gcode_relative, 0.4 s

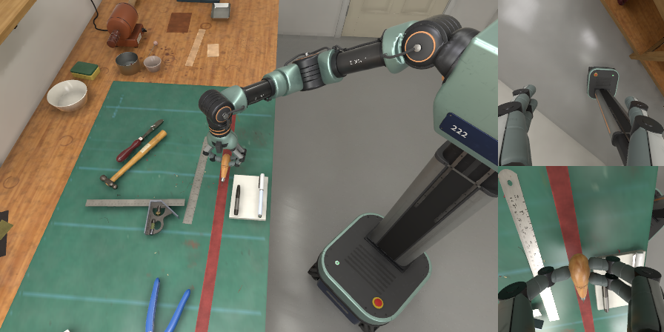R 455 -511 61, -1 7 -100, -63 77 7, 21, tips 0 -22 129, 12 17 131, -12 17 131. L 314 326 351, 0 0 -100, 0 -100 0, 126, tips 0 75 145, 12 -74 147, -12 -74 147. Camera 775 -24 899, -36 -43 -83, -76 65 0

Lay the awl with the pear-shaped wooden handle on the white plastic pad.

T1 G91 G1 X-16.6 Y66.0 Z-11.1 A5.8 B4.4 C1.9 S6.4
T2 G91 G1 X-0.1 Y0.5 Z-0.1
